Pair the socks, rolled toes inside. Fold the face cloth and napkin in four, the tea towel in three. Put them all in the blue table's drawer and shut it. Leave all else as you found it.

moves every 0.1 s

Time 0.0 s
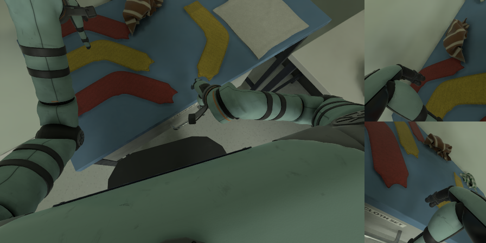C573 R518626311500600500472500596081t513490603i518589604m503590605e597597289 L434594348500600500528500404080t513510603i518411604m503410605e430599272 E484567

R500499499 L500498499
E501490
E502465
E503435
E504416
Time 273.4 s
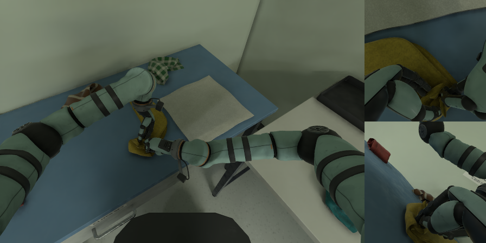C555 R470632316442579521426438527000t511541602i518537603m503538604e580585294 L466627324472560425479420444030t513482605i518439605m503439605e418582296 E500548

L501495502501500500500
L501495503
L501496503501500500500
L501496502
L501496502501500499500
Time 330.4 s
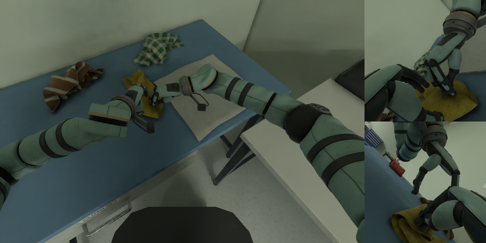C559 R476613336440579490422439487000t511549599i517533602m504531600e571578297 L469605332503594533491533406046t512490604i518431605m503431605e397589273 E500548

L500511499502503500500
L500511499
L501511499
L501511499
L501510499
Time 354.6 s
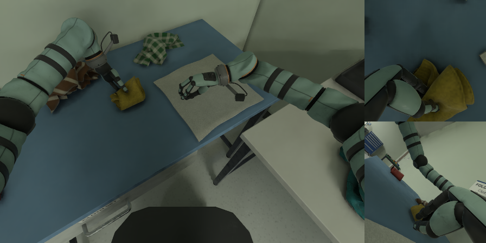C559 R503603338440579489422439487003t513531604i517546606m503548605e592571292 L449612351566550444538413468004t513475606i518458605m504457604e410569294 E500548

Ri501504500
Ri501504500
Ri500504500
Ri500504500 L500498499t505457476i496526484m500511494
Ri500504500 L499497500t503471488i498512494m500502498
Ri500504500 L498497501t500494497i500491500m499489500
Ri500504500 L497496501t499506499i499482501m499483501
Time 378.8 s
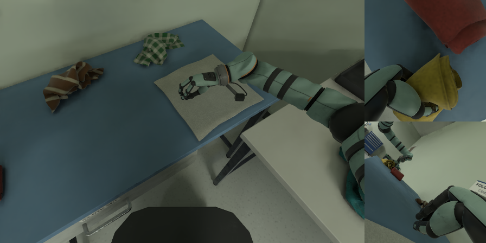C559 R503604339440579489422439487003t513531604i517546606m503548605e592572293 L357612235562558447544418463011t512475605i518451606m503451606e379567187 E500548

Ri501504500 L499494501501500501500t501519500i500477500m500478500
Ri501504500 L498492502502500502500t500517499i499480499m500481499
Ri501504500 L498492502502500503500t500510499m500487499
Ri500504500 L497492502502500504500m500491499
Ri500504500 L497492502503500503500m500494499
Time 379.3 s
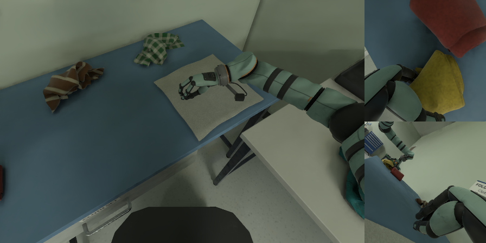C559 R503604339440579489422439487003t513531604i518546606m503548605e592572293 L355609237560562449547421460055t513494604i517427605m503426605e378566187 E500548

Ri500504500 L497492503503500503500m500499500
Ri500504500 L497492503503500503500i500501500m500502500
Ri500504500 L496492503502500503500
Ri500504500 L496492503502500503500
Ri501504500 L496493503502500502500
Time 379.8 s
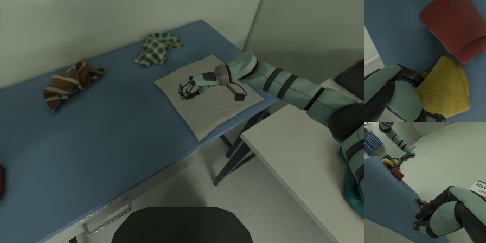C559 R503604339440579489422439487003t513531604i517546606m503548605e592572293 L353606239556567452551426456055t513495604i517427605m503426605e378566187 E500548

Ri501504500 L496493503502500502500
Ri501504500 L496493503502500502500
Ri500504500 L496493503502500503500
Ri500504500 L497493503502500503500
Ri500504500 L498492503503500503500
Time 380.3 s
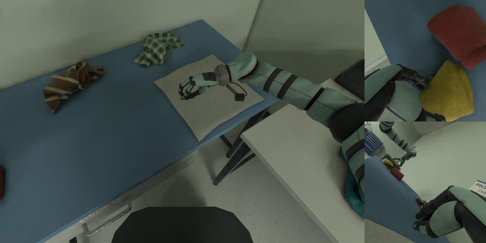C559 R503604339440579489422439487003t513531604i518546606m503548605e592572293 L350603241553572454555430454055t513495604i517427605m503426605e378566188 E500548

Ri500504500 L497491502503500503500
Ri500504500 L498491501503500503500
Ri500504500 L499491501503500503500
Ri501504500 L500490501502500503500
Ri501504500 L500490500502500503500
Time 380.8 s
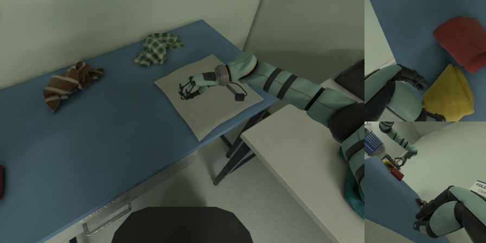C559 R503604339440579489422439487003t513531604i517546606m503548605e592572293 L349600242549576458558435450055t513495604i517427605m503426605e378565187 E500548

Ri501504500 L500490500503500503500
Ri500504500 L500490499503500503500e501503500
Ri500504500 L501490499502500503500
Ri500504500 L501490500502500502500
Ri500504500 L501492500502500502500
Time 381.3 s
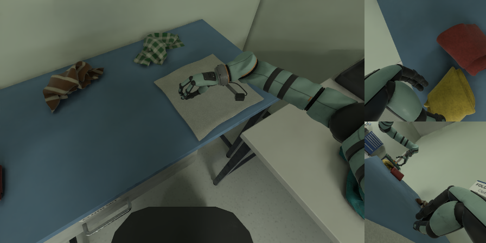C559 R503603339440579489422439487003t513531604i517546606m503548605e592572293 L348594243544581462562442447055t513495604i517427605m503426605e379565186 E500548

Ri500504500 L501494499
Ri500504500
Ri501504500
Ri501504500
Ri501504500
R501498499i500504500
R501496501501501502500i500504500
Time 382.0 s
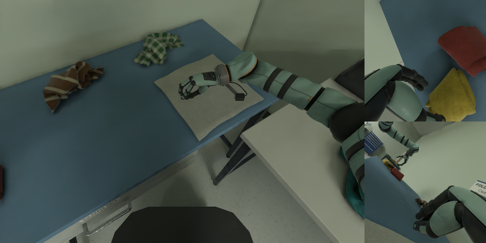C559 R503603339440579489422439487003t513531604i518546606m503548605e592572293 L348593243544582463562443447055t513495604i517427605m503426605e379565185 E500548

R500492506502504504500i500504500
R500486512504507506500i500504500e502498500
R500479520507510509500i500504500e504494500
R502473527508515511500i500504500e505495500
R507468534508519513500i501504500e507495498
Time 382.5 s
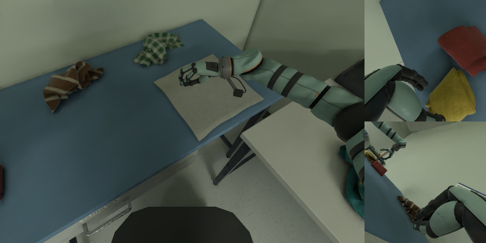C559 R503595349429570507429430493003t513531604i517546606m503548606e594570293 L348593243544582463562443447055t513495604i517427605m503426605e379565185 E500548

R513464541509524513500i501504500e508494498
R520463547509528512500i501504500e509494497
R530464550507531510500i500504500e510493497
R540468551503534506500i500504500e511492496
R548475549499536503500i500504500e512492495
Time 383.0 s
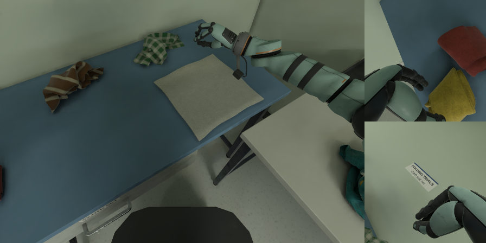C559 R514577373431554548445418514003t513531604i518546606m503548606e599565291 L348593243544582463562443447055t513495604i517427605m503426605e379565185 E500548

R554485542494535499500i500504500e512492495
R557496533489532494500i500504500e512492494
R556504521484528492500i500504500e511491494
R551513507479522489500i501504500e510492494
R542517497476516487500i501504500e506496496
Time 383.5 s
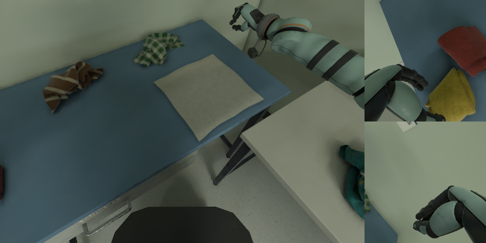C559 R544575392472570565458430558003t513531604i517546606m503548606e606559288 L348593243544582463562443447055t513495604i517427605m503426605e379565185 E500548

R526521491475510487500i501504500e497504502
R510521489476505489500i500504500e487513507
R500521489478502491500i500504500e479520509
R496522488480499493500i500504500e474523509
R495523486482498495500i500504500e474523507
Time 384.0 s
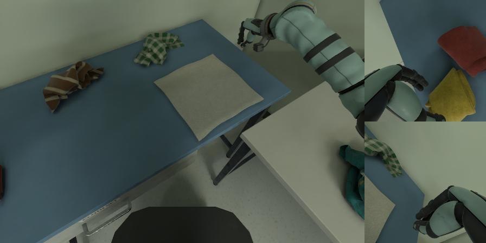C559 R553589386496596527455474586003t513531604i517546606m503548606e599567291 L348594243544582463562443447055t513495604i517427605m503426605e379565185 E500548

R496522484483497496500i500504500e476521505
R497519484485496497500i500504500e480518504
R498516486488496498500i501504500e484514503
R498511489492496499500i501504500e487509501
R499506492495498499500i501504500e491505501
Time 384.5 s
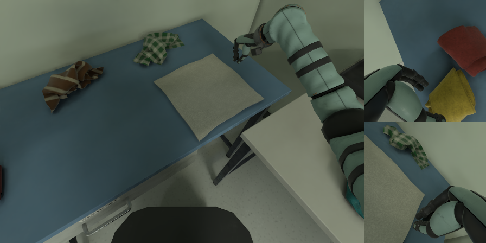C559 R551599378499600503449497586003t513531604i517546606m503548606e590576292 L348593243544582463562443447055t513495604i517427605m503426605e379564185 E500548

Ri500504500
R500500498499500500500i500504500
Ri500504500
R501499499i500504500
Ri500504500
Ri500504500
Ri501504500
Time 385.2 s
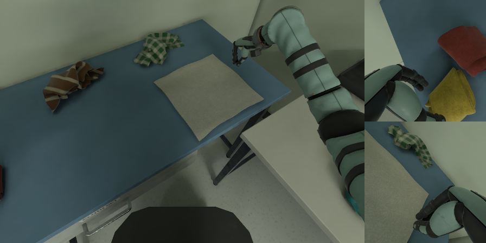C559 R551601377500600500448500585003t513531604i517546606m503548606e589577292 L348593243544582463562443447055t513495604i517427605m503426605e379565185 E500548

R502498499i501504500
Ri501504500
Ri500504500
R501499499i500504500
Ri500504500
Rt500498500i500504499m500501500 L501498500t500497500i501503500m500503500
Rt500493500i500510499m500507500 L499497505502502502500t500494500i500503500m500502500
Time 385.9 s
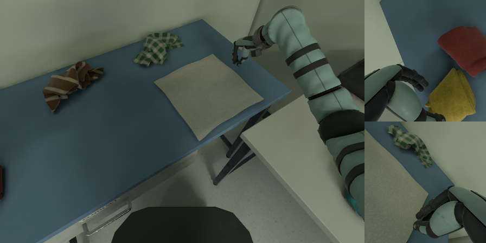C559 R551601377500600500448500585004t513531604i517547607m503548606e589577292 L348593243544582463562443447054t513494604i517427605m503427605e379565185 E500548

Rt500488500i500515500m500512500 L498495512504503504500t501486500i500508500m500504500
R501499499t500484500i500518499m501516500 L497493521506505506500t500497500i500502500m500501500
Rt500483500i500517500m501517500 L496491528507507508500t500503500i500499500e495516520
R501500499 L497490532508508509500e495519525
L499490534510508509500e496519526
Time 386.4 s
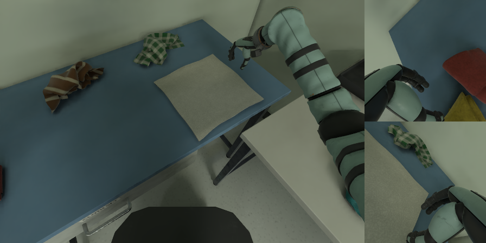C559 R551601377500600500448500585045t513511605i517569606m504569606e589577292 L346591256529590468562457434047t513490604i518430605m503429605e376571194 E500548

L502491535510508509500e497519527
R501499499 L506492536510509508500e499519528
L511492536510509507500e500517527
R501500499 L516493535510509507500e502518525
L524496532509510506500e504517522
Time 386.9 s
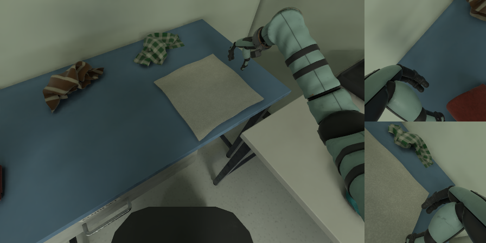C559 R551602377500600500448500585050t513508604i518571606m504571606e589577292 L350587279510598484553481417049t513491604i518430605m503429605e376581208 E500548

R501499499 L531498529507510504500e504514518
R501499499 L534498526506509503500e503510516
R501500499 L535499525505508502500e502508516
L536499524504507501500e501506517
R501500499 L536499524504506501500e500504518
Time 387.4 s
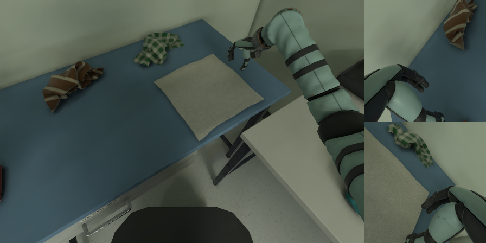C559 R551602377500600500448500585050t513508604i518571606m504571606e589577292 L367587293503600491541491409049t513491604i518430605m503429605e377586217 E500548

L536499524503506500500e500503519
L536500523503506500500
R501499499 L537500523503506500500
L537500523503505500500e500500524
R501499499 L537500523503505500500e501501527
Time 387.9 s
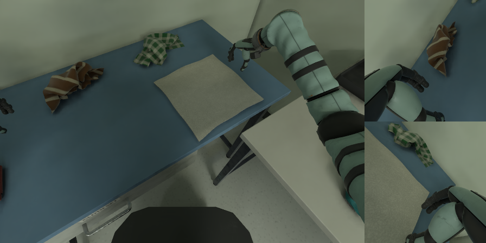C559 R551603377500600500448500585050t513508604i518571606m504571606e589577292 L387588307500600496531496405049t513491604i518430605m503429605e377586228 E500548

L536500522502505500500e502500529
R501499499 L536500522502504500500e503499530
R501499499 L537499522502504500500e505498532
L537500522501504499500e507499533
R500499499 L537501522501503499500e510500534
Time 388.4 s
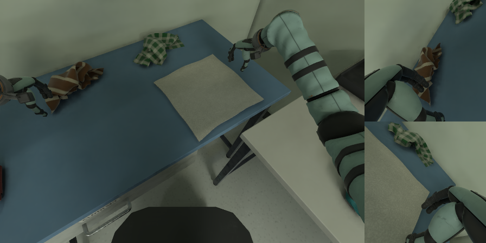C559 R551603377500600500448500585050t513508604i518571606m504571606e589577291 L407589320499600499523499403049t513491604i518430605m503429605e378585245 E500548

L537501521501503499500e512501535
R501499499 L538501520501503499500e515502535
R501499499 L539502519500503499500e519503534
R501499499 L539502518500503500500e522504533
L540503515501503500500e524506530
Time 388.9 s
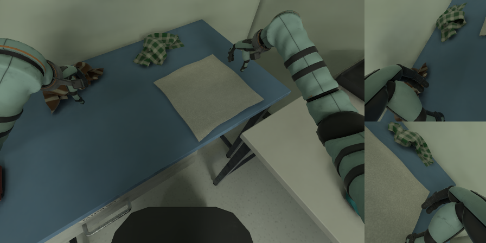C559 R551603377500600500448500585050t513508604i518571606m504571606e589577291 L428591332499600500517500401049t513491604i518430605m503429605e387585264 E500548

R501499499 L541505513500503499500e525507528
R500499500 L542505511500503499500e526506526
L542506509e528506523
R500499499 L542506507501502499500e529506520
L542506505500503499500e530506519
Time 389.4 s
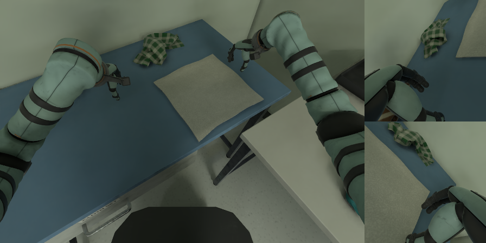C559 R551604377500600500448500585050t513508604i518571606m504571606e588577291 L453595338500600500512500401049t513491604i518430605m503429605e401588277 E500548

R501499499 L542506504500502500500e531506517
L542507503501502500500e531505515
R500499499 L542507502e531505513
L542508501500501499500
R500499499 L542508500500502499500
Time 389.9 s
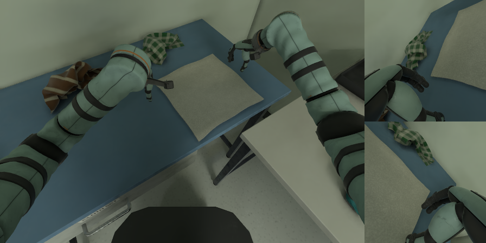C559 R552604377500600500448500585050t513508604i518571606m504571606e588577291 L477600340499600500509500400049t513491604i518430605m503429605e419590286 E500548

L541508499
R500499499 L539507499
L536506499
L527505498
L517503498
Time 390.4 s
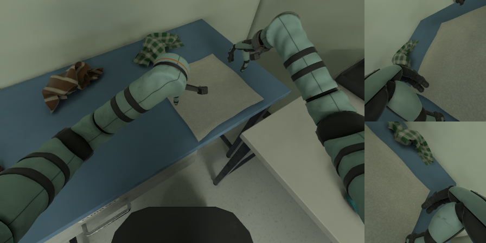C559 R552605378500600500448500585050t513508604i518571606m504571606e588578291 L495604340499600500508500400049t513491604i518430605m503429605e434591289 E500548

R499498499 L508500498
hold
hold
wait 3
R499498499
R498498499 L498498498
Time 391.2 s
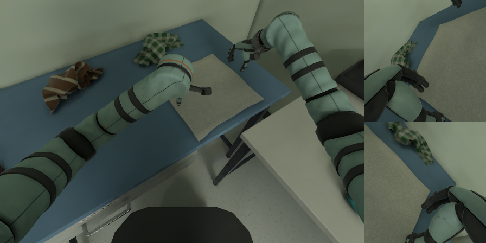C559 R552605378500600500448500585050t513508604i518571606m504571606e588577291 L497605340500600500508500400049t513491604i518430605m503429605e436591289 E500548

hold
L499499499
hold
hold
R499499498 L500499499500499500500
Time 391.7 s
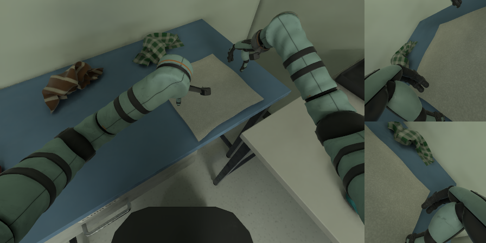C559 R551605378500600500448500585050t513508604i518571606m504571606e588577291 L497605340500600500508500400049t513491604i518430605m503429605e436591289 E500548

R499501498500499500500 L500500499500497500500
R499503498 L501503500500494500500
R499505498500499500500 L502505501500491500500
R498506498500498499500 L502507501500490500500
R498507498 L502508501501490500500
